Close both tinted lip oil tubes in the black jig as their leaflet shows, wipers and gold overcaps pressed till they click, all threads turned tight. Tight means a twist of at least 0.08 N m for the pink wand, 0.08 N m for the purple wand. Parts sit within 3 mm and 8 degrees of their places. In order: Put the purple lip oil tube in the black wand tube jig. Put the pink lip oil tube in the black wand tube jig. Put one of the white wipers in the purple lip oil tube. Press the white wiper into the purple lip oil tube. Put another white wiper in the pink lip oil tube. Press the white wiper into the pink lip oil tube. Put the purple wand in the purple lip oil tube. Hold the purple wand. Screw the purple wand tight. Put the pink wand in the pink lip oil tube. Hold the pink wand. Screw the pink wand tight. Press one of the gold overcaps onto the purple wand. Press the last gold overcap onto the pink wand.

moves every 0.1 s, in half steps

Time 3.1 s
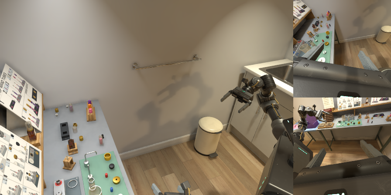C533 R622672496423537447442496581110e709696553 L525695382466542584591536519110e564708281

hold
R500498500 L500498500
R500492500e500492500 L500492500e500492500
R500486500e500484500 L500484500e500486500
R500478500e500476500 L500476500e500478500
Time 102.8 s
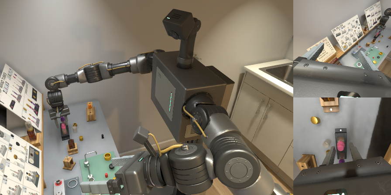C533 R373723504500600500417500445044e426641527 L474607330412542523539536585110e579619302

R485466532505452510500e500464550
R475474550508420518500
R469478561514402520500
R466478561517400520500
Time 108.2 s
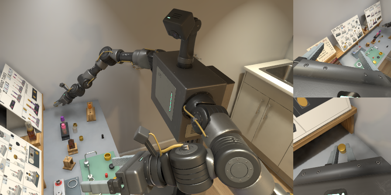C533 R346717553418558503503500600023e442634573 L475606330412542523539536585110e579619302

R556458411500472500500e529470543
R561482402500472500500e521494528
R562496400500472500500e511500515
R559506406499474502500e503504503
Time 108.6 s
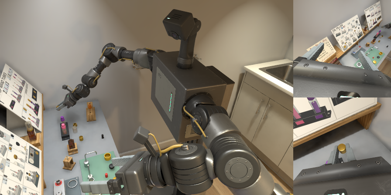C533 R358714533419558488485499599023e446630579 L474607330412542523539536585110e579619302

R552508418499478502500
R538514438498484499500
R525518458498490499500
R513512479
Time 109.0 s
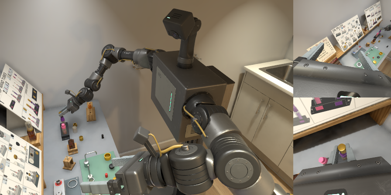C533 R365716522421558480475500597023e445632577 L474607330412542523539536585110e579619302

R505504494500498500500
hold
hold
hold
R500502500
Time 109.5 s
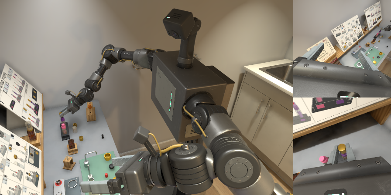C533 R365716522421558479475500597023e445632577 L474606330412542523539536585110e579619302

R502508501
R502512501
R502512501
R503512500
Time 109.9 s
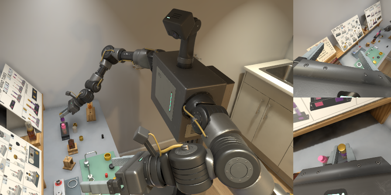C533 R365718522421558479475500597023e445633577 L474606330412542523539536585110e579619302

R503512500
R500516500
R497514500
R500514500
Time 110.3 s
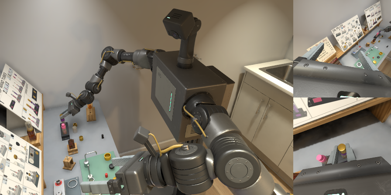C533 R365720522421558479475500597023e445635576 L475606330412542523539536585110e579619302

R502512501
R502514501
R502518501
R500522500501500498500
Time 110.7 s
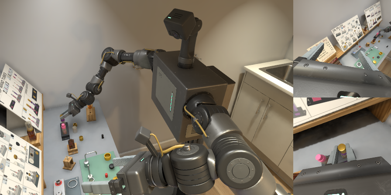C533 R365721522420557479475500597023e445636575 L475606330412542523539536585110e579619302

R499526502
R499504502
hold
hold
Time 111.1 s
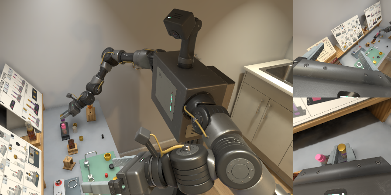C533 R365722522420557480475500597023e445636575 L475607330412542523539536585110e579619302

hold
R502502501
R502502501500500500500
R502502501501500498517
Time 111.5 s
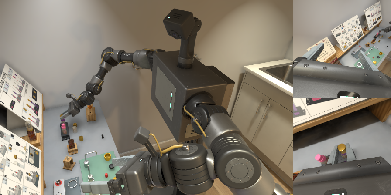C533 R365722522420557479475500597023e445636576 L475606330412542523539536585110e579619302

hold
hold
hold
R503486497500500500504
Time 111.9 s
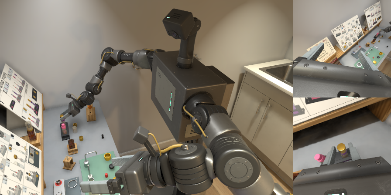C533 R365722522421558480475500597040e445636576 L474606330412542523539536585110e579619302

R507462495
R521448484
R551460465500496500500
R576480449
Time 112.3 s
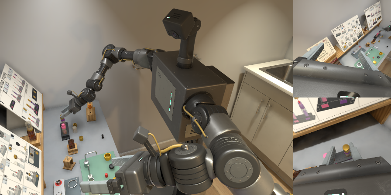C533 R368715520421558480475500597044e447632579 L474606330412542523539536585110e579619302

R585494444500496500500
R585502441500496500500e497514492
R584512443500494500500e492518485
R581526443500494500500e496542480
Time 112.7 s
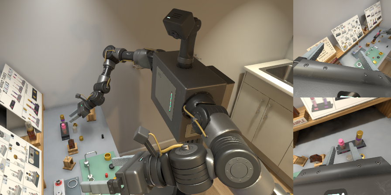C533 R387714507422558477471500596044e447634578 L474606330412542523539536585110e579619302

R574544450500494500500e504566480
R562554458e505574473
R549560468500496500500
R535554475
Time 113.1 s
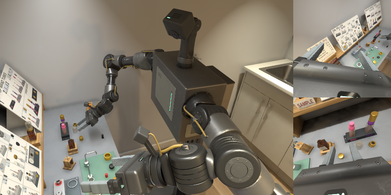C533 R399722499423558475469500595044e447648573 L475606330412542523539536585110e579619302

R526544482500498500500
R518530489500498500500
hold
hold
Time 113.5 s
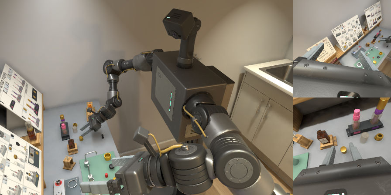C533 R404730496423558473467499594044e447654569 L474607330412542523539536585110e579619302

R500500500
hold
R498502499
R494516498
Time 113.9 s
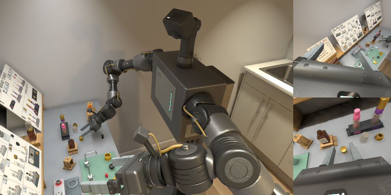C533 R404731495423558473467500594044e447654569 L474606330412542523539536585110e579619302

R485534495499500502500
R484544494
R485542495
R491534498
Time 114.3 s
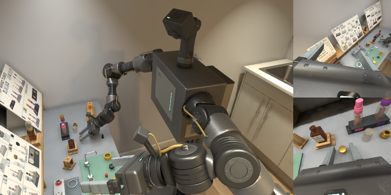C533 R401738495423558473467500594044e447658566 L474606330412542523539536585110e579619302

R496524499
R501514498
hold
R500500500
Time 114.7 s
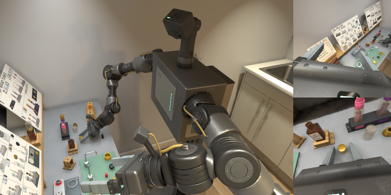C533 R401741494423558473467500594044e447660564 L474606330412542523539536585110e579619302

R499500502498500499460
R499498502498500499460e494494498
R500498500500500500460
hold
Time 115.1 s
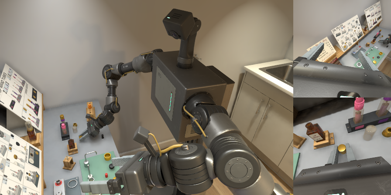C533 R400741494423558473467500594023e447659564 L474606330412542523539536585110e579619302

hold
hold
R496476502
R489450504
R478422507500498500500
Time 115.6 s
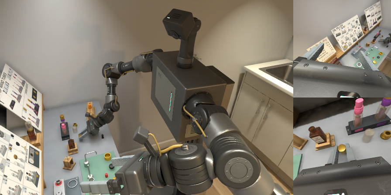C533 R400738494423558473467500594023e446656566 L474606330412542523539536585110e579619302

R470412511
R460402513500498500500
R456406512500498500500e497424537
R440430517500496500500e495432525
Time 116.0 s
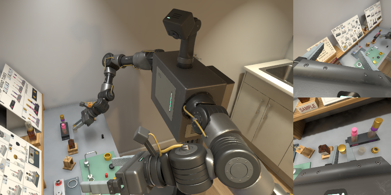C533 R392718497423558472465500594023e446643574 L474606330412542523539536585110e579619302

R422460523
R417490526
R424506524498498499500
R445514518
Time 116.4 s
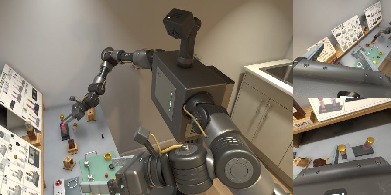C533 R379714501424558471464500593023e444636575 L475607330412542523539536585110e579619302

R465516510
R486512504
R496504502
hold
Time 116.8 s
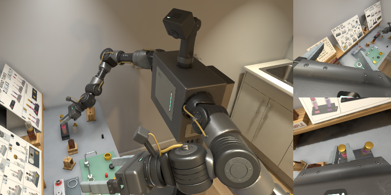C533 R372716503424558470463501593023e443637573 L474606330412542523539536585110e579619302

hold
hold
R500502500
R500506500502500501500
R500510500
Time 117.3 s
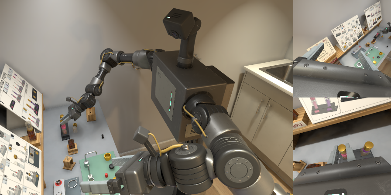C533 R372717503424557470463500593023e443637573 L474606330412542523539536585110e579619302

R500512500
R500514500
R502514501
R500516500
